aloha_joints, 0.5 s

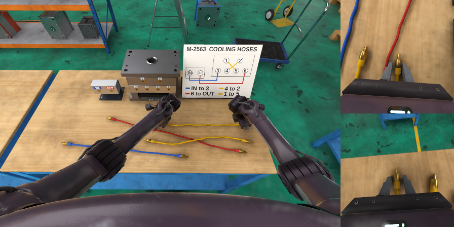R joints 27 26 -27 57 -23 -80 126, 544 -412 835, 0 -52 -86, -100 0 0, 32. L joints 35 -6 -44 44 1 -90 125, 546 82 835, 1 43 -90, 100 -2 0, 26. Torso joints 869. Base. Head 0 56. Camera 126 -2 1568, 56 0 -83, 0 -100 0
[0.618, -0.098, -0.766, 0.764, 0.021, -1.564, 2.188, 0.23, 0.468, 0.461, -0.469, 1.002, -0.396, -1.400, 2.193, 0.29, 0.869, 0.000, 0.000, 0.000, 0.002, 0.979]

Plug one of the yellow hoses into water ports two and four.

[0.616, -0.097, -0.758, 0.766, 0.019, -1.560, 2.184, 0.00, 0.466, 0.461, -0.469, 1.001, -0.396, -1.399, 2.193, 0.00, 0.869, 0.000, 0.000, 0.000, 0.002, 0.978]
